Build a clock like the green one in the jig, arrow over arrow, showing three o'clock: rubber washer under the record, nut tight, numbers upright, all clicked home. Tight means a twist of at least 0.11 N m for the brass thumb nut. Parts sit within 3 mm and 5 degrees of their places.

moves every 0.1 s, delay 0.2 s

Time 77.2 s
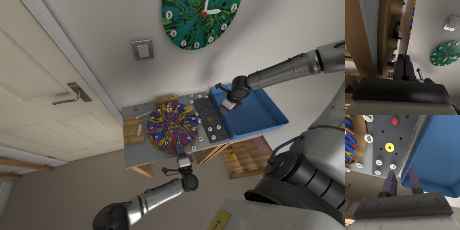C559 R578647340499600500573500569030e628540316 L513665298477499597500400499002e453642220 E457559

L501502500
L500503500
L500502500
hold
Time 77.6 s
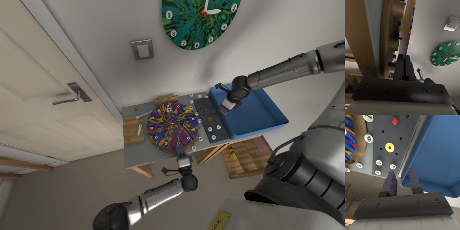C559 R578647340499600500573500569030e628540316 L513666298477499597500400499002e453642220 E457559

hold
hold
L500504500
L500508500501500501500
hold
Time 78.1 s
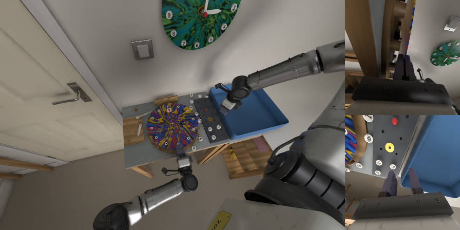C559 R578647340499600500573500569030e628540316 L513666298477499597500400499002e453642220 E457559

hold
hold
hold
R500500500500500500510 L500500500501500500510
L500500500501500500507
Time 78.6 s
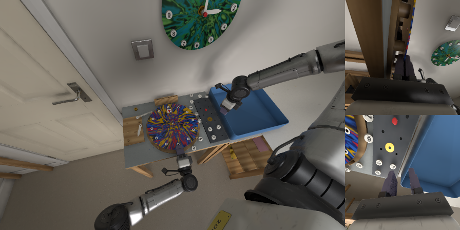C559 R578647340499600500573500569030e628540316 L513668298477499597501400499002e454643219 E457559

hold
hold
hold
hold
R497506500 L501500495e498499501
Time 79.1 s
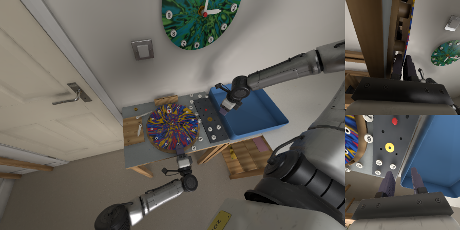C559 R578647340499600500573500569040e628540316 L513668298477498597501400498008e454643219 E457559

R490515500 L503500486e497501497
R481527501 L504500478
R474537501 L504500474
R473539500500499500500 L497493477
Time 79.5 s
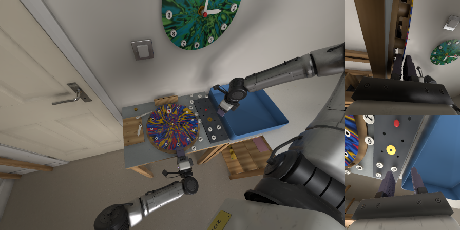C559 R575651341499600500573500569040e628544317 L514668294477498597501400498008e453643219 E457559

R478532501 L485480481
R485521501 L471473484500502500500e462486491
R492509501 L458475483500504500500e449478487
L449480481501507500500e441472480
